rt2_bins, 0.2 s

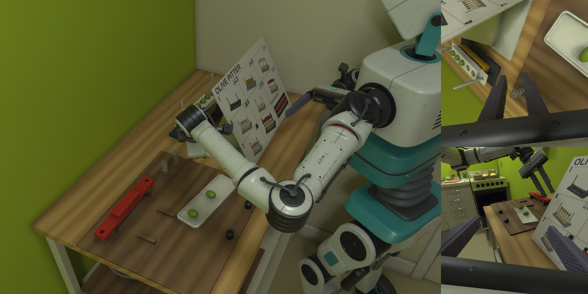R 275 145 156, -17 97 -16, 97 13 -21, 128. L 370 488 134, 50 -35 -79, -73 33 -60, 29. Base. Camera -406 949 885, 63 -44 -64, -56 -83 2

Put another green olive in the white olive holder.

0 128 128 128 128 128 128 0 103 143 120 162 130 111 198 128 128 128
